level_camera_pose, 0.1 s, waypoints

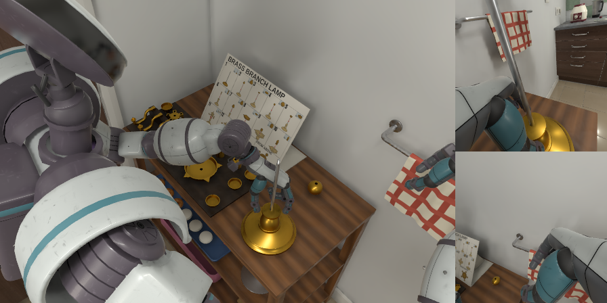R 423 672 544, -38 86 33, 65 -1 76, 21, tips 22 29 153, 22 87 155, 9 54 93. L 136 995 677, 0 94 -34, -100 3 8, 42, tips 22 -15 153, 21 -101 154, 8 -54 89. Base. Camera 1117, 0 74 67, 100 0 0
R606668386462586533565499576021t500500500i500500500m500500500 L534749419500594466400503508042t500500500i500500500m500500500 B500500500

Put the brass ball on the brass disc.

R606668386462586533564499576021t500499500 L534748419500594466400503508042m500500502
